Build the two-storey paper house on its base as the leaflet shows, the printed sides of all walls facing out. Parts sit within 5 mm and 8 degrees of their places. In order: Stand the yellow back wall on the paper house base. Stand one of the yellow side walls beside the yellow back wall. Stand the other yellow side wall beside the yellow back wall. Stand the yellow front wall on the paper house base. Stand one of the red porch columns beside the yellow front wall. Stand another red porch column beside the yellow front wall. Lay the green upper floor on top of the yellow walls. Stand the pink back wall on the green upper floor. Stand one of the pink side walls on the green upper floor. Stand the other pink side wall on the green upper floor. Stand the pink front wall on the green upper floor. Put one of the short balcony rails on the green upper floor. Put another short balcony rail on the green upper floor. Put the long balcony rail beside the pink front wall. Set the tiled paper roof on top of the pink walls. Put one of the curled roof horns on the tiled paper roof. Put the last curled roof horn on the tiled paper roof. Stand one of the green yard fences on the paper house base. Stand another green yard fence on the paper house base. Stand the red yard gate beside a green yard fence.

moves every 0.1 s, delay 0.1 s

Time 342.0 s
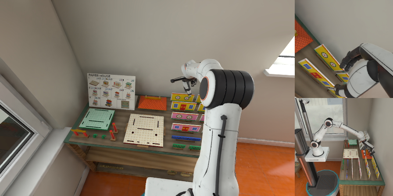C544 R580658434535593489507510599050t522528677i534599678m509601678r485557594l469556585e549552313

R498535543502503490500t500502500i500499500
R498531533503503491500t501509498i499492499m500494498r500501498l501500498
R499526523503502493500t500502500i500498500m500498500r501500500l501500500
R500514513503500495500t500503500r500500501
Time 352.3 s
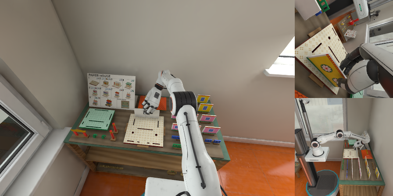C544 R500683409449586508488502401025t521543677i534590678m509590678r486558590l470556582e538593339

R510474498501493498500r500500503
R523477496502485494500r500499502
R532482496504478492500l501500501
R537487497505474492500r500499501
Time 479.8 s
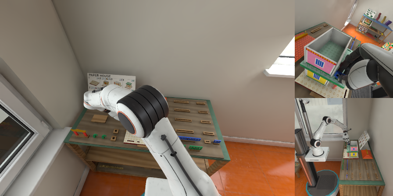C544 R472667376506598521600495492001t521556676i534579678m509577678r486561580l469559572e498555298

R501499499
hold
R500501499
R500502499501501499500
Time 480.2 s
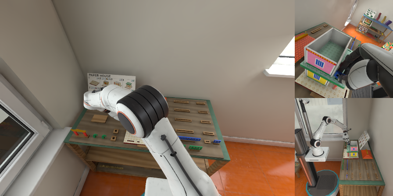C544 R472667376507598521600495491001t521556676i534579678m509577678r486561580l469559572e498555298

R500502499
R501502499
R501502500
R501503500
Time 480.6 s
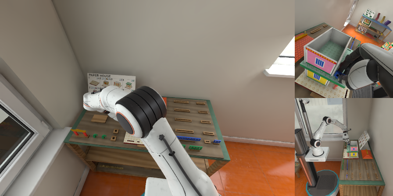C544 R471669376508597522599494491001t521556676i534579678m509577678r486561580l469559572e497556298

R501503499
R501503499
R501503499
R501503499
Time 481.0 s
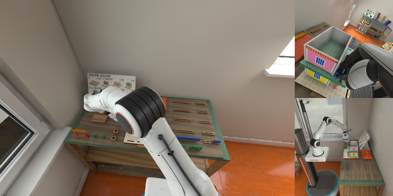C544 R471671376508597522599494491001t521556676i534579678m509577678r486561580l469559572e496557299

hold
R501500499
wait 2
R501499499t500509497i499496498m500495498
Rt499500500i500499500m500499500
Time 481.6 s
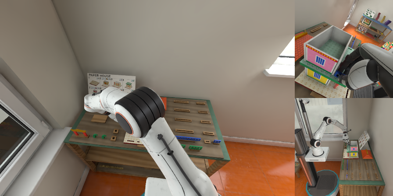C544 R471671376508597522599494491001t521556676i534579678m509577678r486561580l469559572e496557299

Rt500499500i500501500m500501500
Rt500499500i500502500m500502500
Rt500499500i500502500m500502500
Rt500498500i500503500m500503500
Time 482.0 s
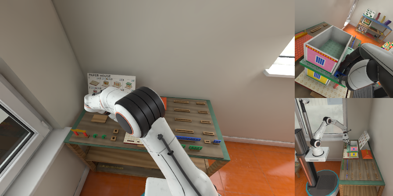C544 R471671376508597522599494491005t521554677i534581678m509579678r486561580l469559572e496557299

Rt500495500i500504500m500505500r500499502l501498504
R501498499i500503500r500497509l500498504
Ri500501500r500499507l501497505
R501497499t501496500i500502500m500503500r500499504l501498507
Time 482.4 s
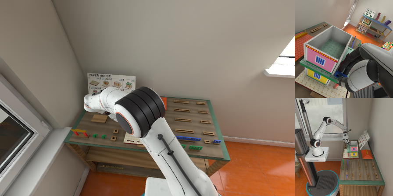C544 R472671376508597522599494491014t521549677i534585678m509584678r486558586l469557576e496557299

R501494499t501491500i500508500m500508500r500500503
R501487499i500508500m500508500l500500505
R501479499r500500503
R507475496500496502500r500500503
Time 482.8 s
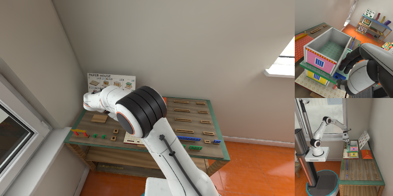C544 R472667376508597522599494491030t521541677i534592678m509592678r486558590l469555583e497556298

R519478488498489504500l501500501
R531482481496484506500r500499502
R538484479495480507500
R541486479494478507500r500499501
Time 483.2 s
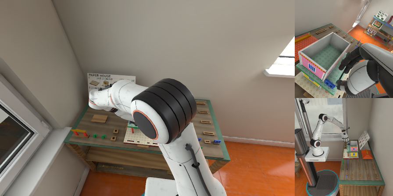C544 R480659371496598519599502510031t521540677i534593678m509593678r486558593l470555584e508544289

R545489479493477506500
R549491481493476506500
R551493485494477505500
R552495489494477503500
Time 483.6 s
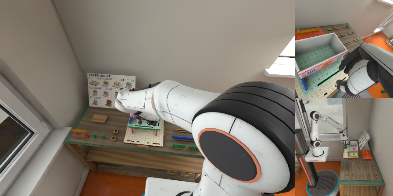C544 R499655362481598505588515544032t521540677i534593678m509593678r486557593l470555584e531531270

R552499494495478502500
R553501500496480502500
R551504505498483501500
R551506508499484501500
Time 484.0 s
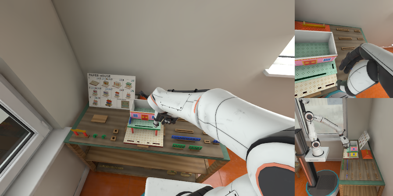C544 R522655360477597490568523570032t521540677i534593678m509593678r486557593l470555584e541529256

R549508510500486500500
R550510512501487500500
R547511513502489500500
R546512512503491500500
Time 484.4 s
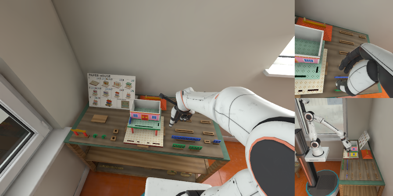C544 R543659364477596485550525583032t521540677i534593678m509593678r486557593l470555584e542529258

R544513510503493500500
R543513509503494500500
R542514506503495500500
R543515504503496500500
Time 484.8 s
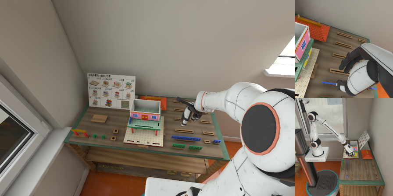C544 R562665368478596486540522589032t521540677i534593678m509593678r486557593l470555584e545530267

R543516499502497500500
R544516496502497500500
R544517492503497500500
R544517489503497500500
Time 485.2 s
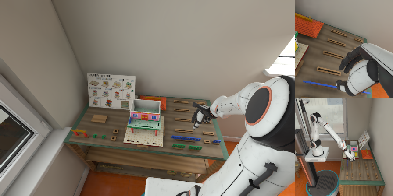C544 R582672367477597487534520592032t521540677i534593678m509593678r486557593l470555584e553533276

R544517486504497500500
R544519484504497499500
R543519484505496499500
R543520484506494499500
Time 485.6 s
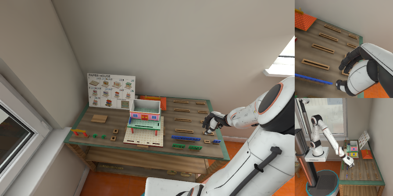C544 R601680361478597491530515594032t521540677i534593678m509593678r486557593l470555584e564536281

R542521484507492499500
R540522486508490499500
R532518490508491499500
R523514494506492499500
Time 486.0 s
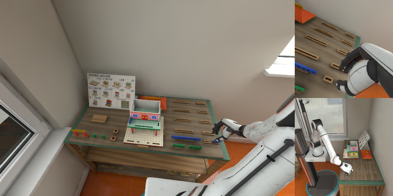C544 R619690355478598499517505598032t521540677i534593678m509593678r486557593l470555584e580544284

R512507497504495499500
hold
R499499499
hold
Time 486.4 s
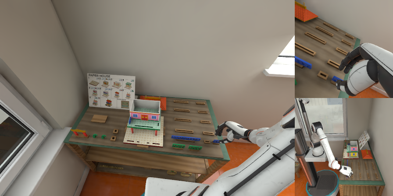C544 R624692354479598503511499599032t521540677i534593678m509593678r486557593l470555584e587548285

hold
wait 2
R498499500
hold
hold
